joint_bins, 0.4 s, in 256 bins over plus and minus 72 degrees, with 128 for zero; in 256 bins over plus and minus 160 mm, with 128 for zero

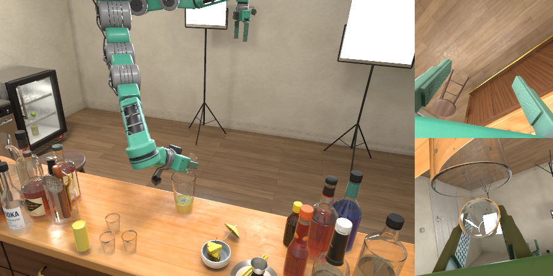R joints 89 25 35 17 105 -141 -66, 182 -704 182, 71 48 -52, -57 82 -2, 41. L joints -22 98 -12 20 130 134 152, 646 -27 501, 0 0 -100, 0 -100 0, 104. Torso joints 645. Base. Camera -64 -1585 727, 29 85 -44, 95 -32 2

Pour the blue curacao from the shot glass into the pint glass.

118 103 148 156 101 139 132 76 128 128 128 128 128 128 128 255 128 128 128 128
